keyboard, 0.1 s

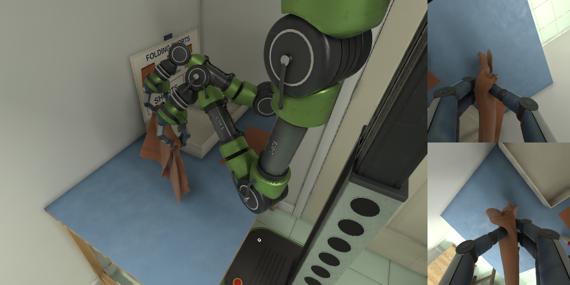R -209 534 799, -17 98 -7, 91 18 37, 1, tips 0 6 139, 12 24 146, -12 24 146. L -133 535 614, -17 98 -7, -91 -19 -37, 3, tips 0 -9 140, 12 -29 145, -12 -28 145. Base. Camera 822, 1 65 76, 100 -2 0

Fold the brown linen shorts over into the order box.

R> d2 r5 w9 e1 j1 x1 L> a3 r6 w7 e1 j1 x3
